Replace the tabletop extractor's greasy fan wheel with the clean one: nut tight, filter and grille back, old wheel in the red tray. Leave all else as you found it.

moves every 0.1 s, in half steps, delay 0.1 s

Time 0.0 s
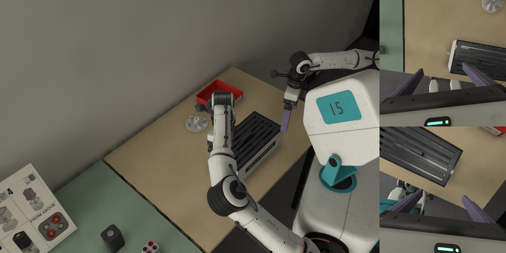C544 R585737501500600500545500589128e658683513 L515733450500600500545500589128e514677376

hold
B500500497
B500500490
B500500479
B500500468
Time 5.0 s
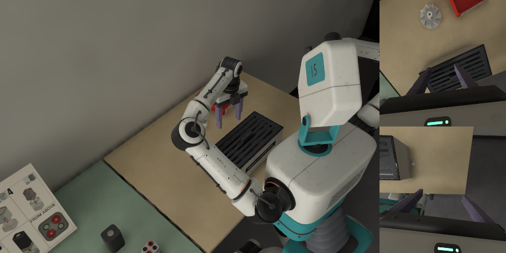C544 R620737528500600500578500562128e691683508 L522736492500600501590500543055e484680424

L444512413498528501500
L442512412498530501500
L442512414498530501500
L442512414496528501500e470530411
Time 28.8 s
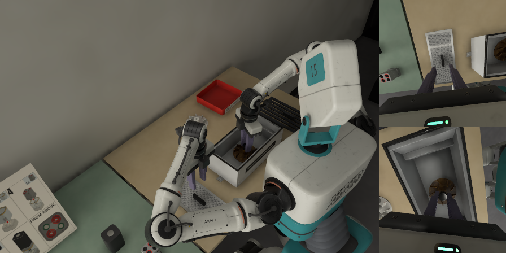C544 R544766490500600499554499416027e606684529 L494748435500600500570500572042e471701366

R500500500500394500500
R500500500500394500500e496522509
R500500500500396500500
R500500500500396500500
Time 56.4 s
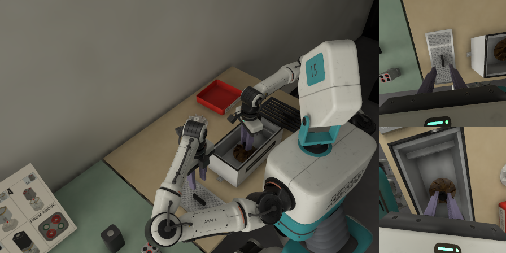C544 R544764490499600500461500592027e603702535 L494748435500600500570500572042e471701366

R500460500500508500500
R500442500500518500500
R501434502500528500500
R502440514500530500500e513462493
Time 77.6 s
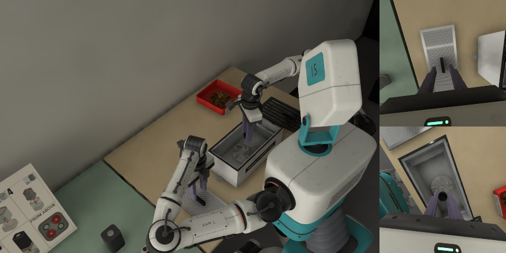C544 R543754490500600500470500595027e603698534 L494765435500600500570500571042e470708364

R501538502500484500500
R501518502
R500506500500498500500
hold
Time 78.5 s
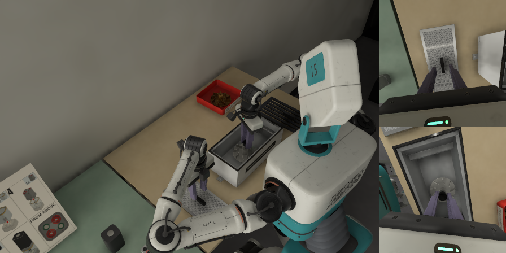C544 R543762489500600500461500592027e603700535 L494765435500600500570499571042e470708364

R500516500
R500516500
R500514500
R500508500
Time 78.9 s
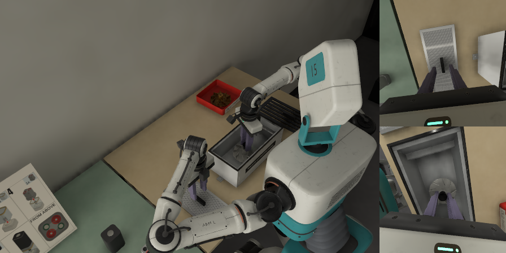C544 R543765489500600500461500592027e603702535 L494765435500600500570500571042e470708364

hold
hold
R500504500500544500500
R498504501501588502500
R500504500500604500500e505480497
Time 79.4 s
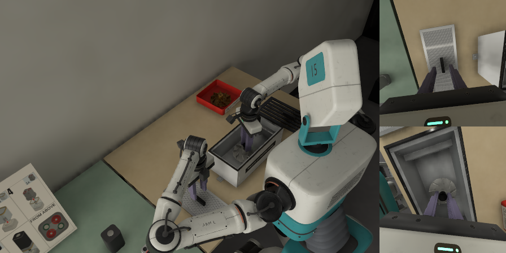C544 R543765489500600500483500598027e603701535 L494765435500600500570500571042e470708364

R499504498500606500500
R499504498500606500500
R499504498500606500500
R499504498500606500500e502478493
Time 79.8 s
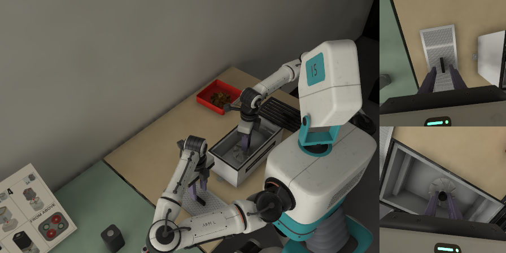C544 R543765490500600500558500581027e604697534 L494765435500600500570500571042e470708364

R499504498500606500500
R499504498500608500500
R499504498500608500500
R498504499500606500500e501474489
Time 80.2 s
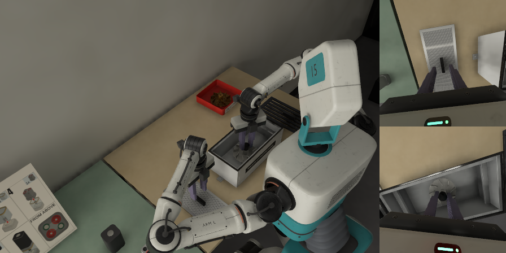C544 R544765490500600500599500514027e605692533 L494765435500600500570500571042e470708364

R497504497500606500500
R497504497500606500500
R497504497500606500500e501474487
R497504497501606502500
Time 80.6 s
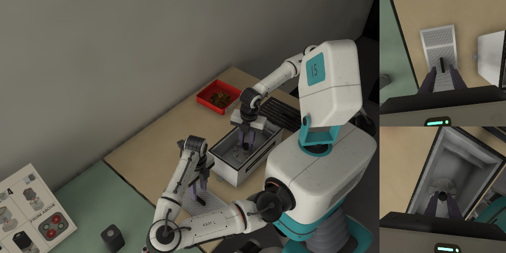C544 R544765490501600500579500439027e605686530 L494765435500600500570500571042e470708364

R497504497501606502500
R497504497500606500500e502470483
R498504499501606502500
R496504499501606502500
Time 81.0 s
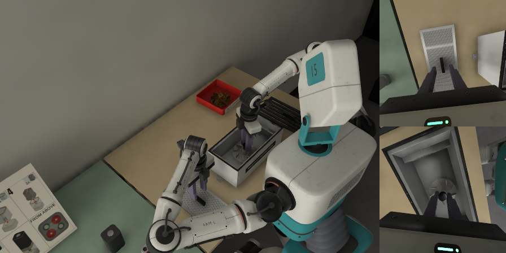C544 R544765490501600500512500401027e606680527 L494765435500600500570500571042e470708364

R496504499500606500500
R496504499500608500500e499466473
R496504499501608502500
R498504499501606502500
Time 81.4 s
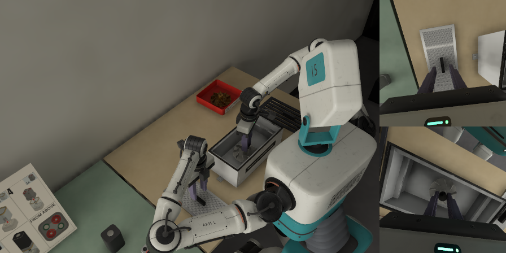C544 R544765489500600500436500423027e607673522 L494765435500600500570500571042e470708364

R498504499500606500500
R498504499500606500500
R498504499500606500500e498464459
R498504499500606500500
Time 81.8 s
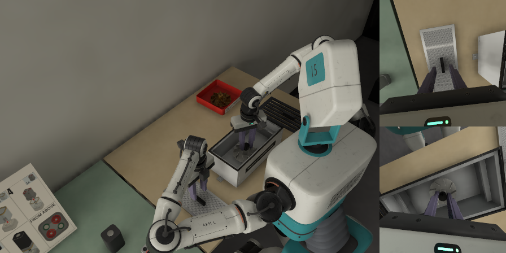C544 R544765489500600499400500492027e607666515 L494765435500600500570500571042e470708364

R498504499500608500500
R498504499500608500500
R498504499500606500500
R498504499500606500500
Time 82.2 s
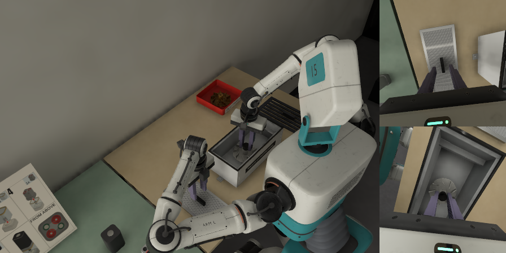C544 R543765489500600500425500566027e606659505 L494765435500600500570500571042e470708364

R499506498500598500500e488472437
R499504498500562500500
hold
R499504498500504500500
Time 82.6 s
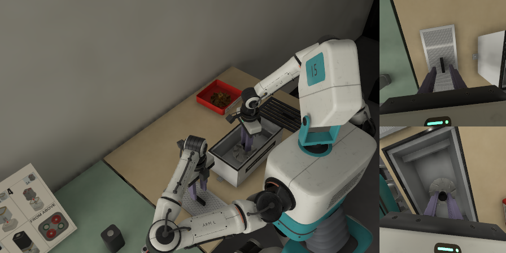C544 R543765490500600500472500596027e605655496 L494765435500600500570500571042e470708364

hold
R499504498500500500510
hold
hold
hold
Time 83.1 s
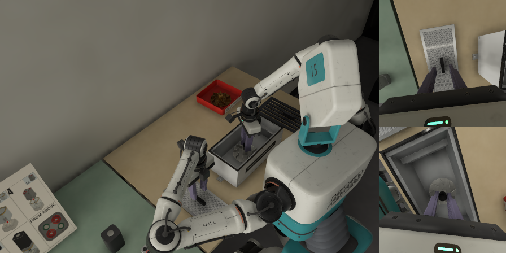C544 R543766489500600500473500596037e605655496 L494765435500600500570500571042e470708364

R500502500500498500500
R501500502500486500500
R501500502500466500500
R500500500500436500500
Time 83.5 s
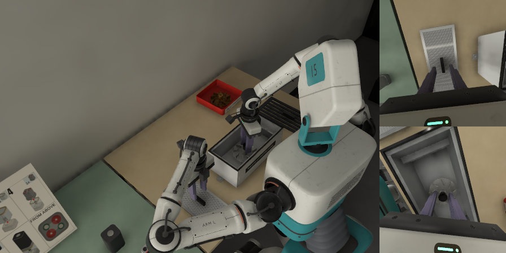C544 R543766490500600500465500594037e605656498 L494765435500600500570499571042e470708364

R502500499500410500500
R500500500500400500500
R500500500500398500500
R500500500500398500500
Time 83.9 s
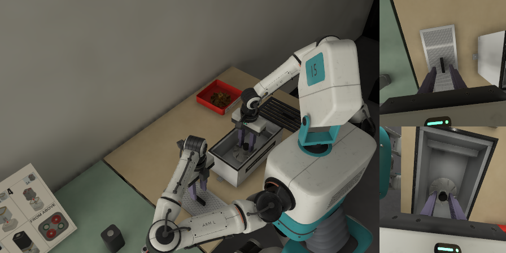C544 R544766489500600500414500551037e606661508 L494765435500600500570499571042e470708364

R500500500500398500500
R500500500500398500500
R500500500500398500500
R501500502500398500500
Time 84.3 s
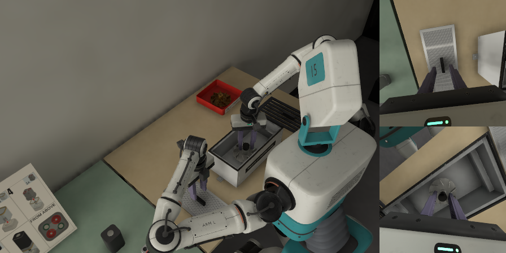C544 R544766489500600500403500475037e607669518 L494765435500600500570499571042e470708364

R500500500500398500500
R500500500500398500500e500528525
R500500500500398500500
R500500500500398500500
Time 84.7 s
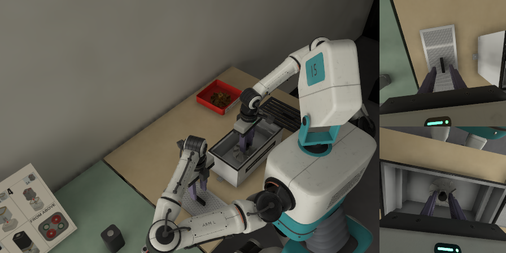C544 R544766490500600500449500414037e606676524 L494765435500600500570499571042e470708364

R500500500500398500500
R500500500500398500500e498526517
R500500500500398500500
R500500500500398500500
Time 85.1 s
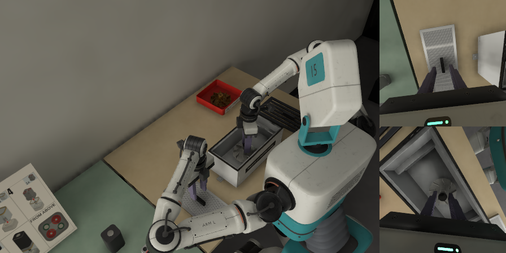C544 R544766490500600500524500403037e606682528 L494765435500600500570499571042e470708364

R500500500500398500500
R500500500500398500500e497524511
R500500500499398498500
R500500500499398498500
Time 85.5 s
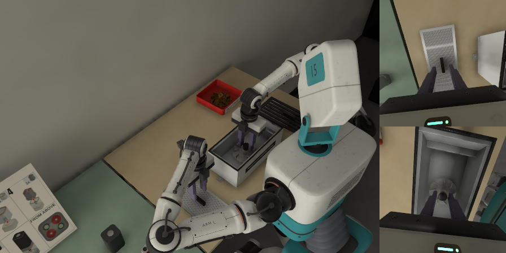C544 R544766490500600500585500448037e605688531 L494765435500600500570499571042e470708364

R500500500500398500500e496522509
R500500500500396500500
R500500500500396500500
R500500500500398500500
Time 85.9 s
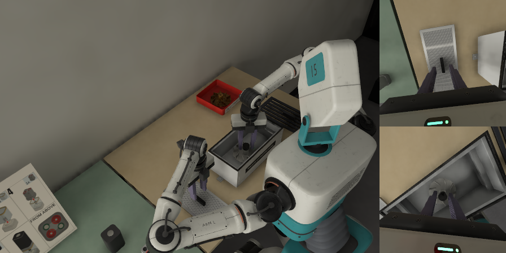C544 R544765490500600500597500524037e605694533 L494765435500600500570499571042e470708364

R500500500500398500500e497516505
R500500500500398500500
R500500500500398500500
R500500500502396499500
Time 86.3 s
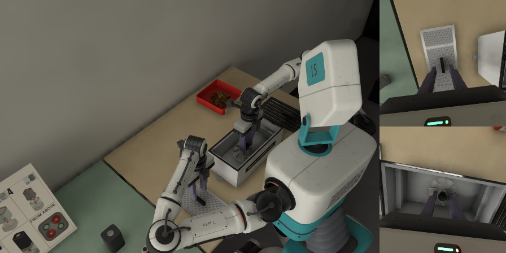C544 R544765490500600500552500585037e604698535 L494765435500600500570499571042e470708364

R500500500502396499500
R499500498500398500500e496512501
R500500500500406500500
R500500500500442500500
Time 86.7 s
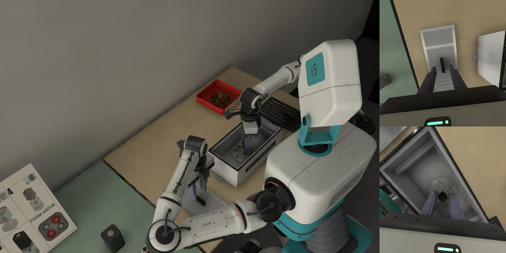C544 R543765489500600500477500597037e603702535 L494765435500600500570500571042e470708364

R500500500500480500500
hold
R500500500500500500463
hold
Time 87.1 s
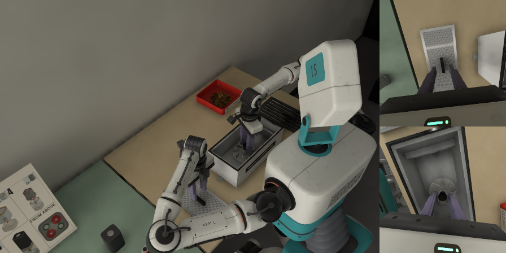C544 R543765490500600500461500592037e603702535 L494765435500600500570499571042e470708364

hold
hold
R500500500500508500500
R500500500500544500500
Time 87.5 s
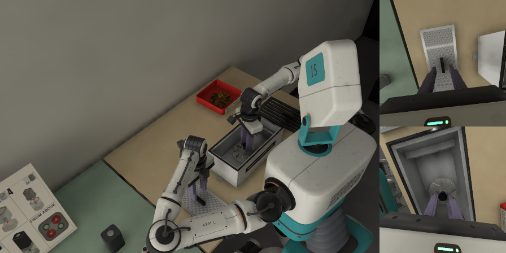C544 R544765489500600500463500593026e603702535 L494765435500600500570500571042e470708364

R500500500500584500500
R500500500500602500500
R500500500500604500500e505474495
R500500500500606500500
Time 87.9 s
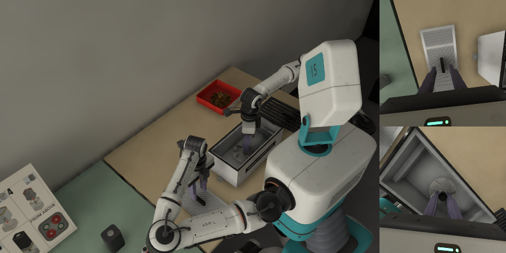C544 R544765490500600500532500595026e604698534 L494765435500600500570500571042e470708364

R500500500500606500500
R500500500500604500500
R500500500500604500500
R500500500500606500500e504474491
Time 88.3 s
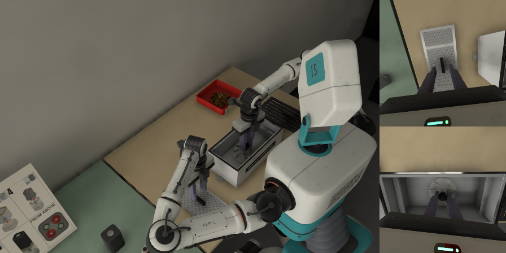C544 R544765490500600500590500543026e604694533 L494765435500600500570500571042e470708364

R500500500500606500500
R500500500500604500500
R500500500500604500500
R500500500500606500500e503472489
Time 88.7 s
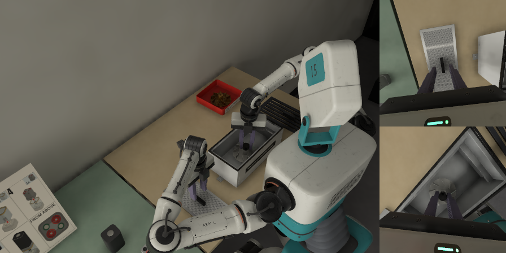C544 R544765490500600500594500465026e605689531 L494765435500600500570500571042e470708364

R500500500500606500500
R500500500500604500500
R500500500500604500500e504470484
R500500500500606500500
